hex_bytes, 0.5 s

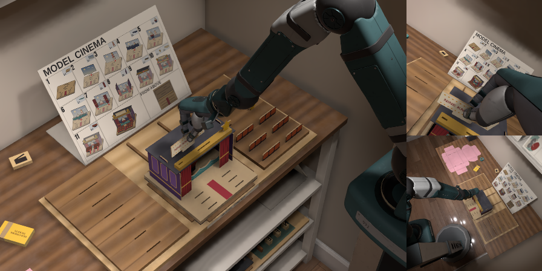R -40 1140 1077, -18 98 -9, -67 -6 74, 0, tips 15 38 124, 17 52 126, 7 44 63. Base. Camera 1380, 0 73 69, 100 0 0

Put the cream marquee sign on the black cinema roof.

800800800800800800FFF8008008008008008008008008005FC8007FF
